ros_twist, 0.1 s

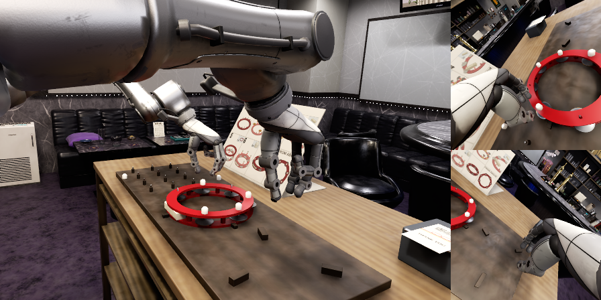R 601 -386 191, 1 0 -100, 99 17 1, 27, tips 15 29 134, 26 73 136, 7 72 135, -11 43 71. L 653 57 90, 0 0 -100, -82 58 0, 28, tips 15 -28 134, 26 -72 135, 7 -73 136, -11 -43 70. Camera 283 -794 376, 44 87 -24, 89 -45 3

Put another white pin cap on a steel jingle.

right_twist: {linear: {x: 0.000, y: 0.000, z: 0.000}, angular: {x: 0.00, y: 0.00, z: 0.00}}
right_gripper: {position: 0.028}
right_thumb: {thumb_x: 0.000, thumb_y: 0.000, thumb_z: 0.000}
right_index: {index_x: 0.000, index_y: 0.000, index_z: 0.000}
right_middle: {middle_x: 0.000, middle_y: 0.000, middle_z: 0.000}
right_ring: {ring_x: 0.000, ring_y: 0.000, ring_z: 0.000}
left_twist: {linear: {x: 0.150, y: 0.152, z: 0.012}, angular: {x: 0.00, y: 0.00, z: 0.00}}
left_gripper: {position: 0.028}
left_thumb: {thumb_x: 0.000, thumb_y: 0.000, thumb_z: 0.000}
left_index: {index_x: 0.000, index_y: 0.000, index_z: 0.000}
left_middle: {middle_x: 0.000, middle_y: 0.000, middle_z: 0.000}
left_ring: {ring_x: 0.000, ring_y: -0.001, ring_z: 0.009}
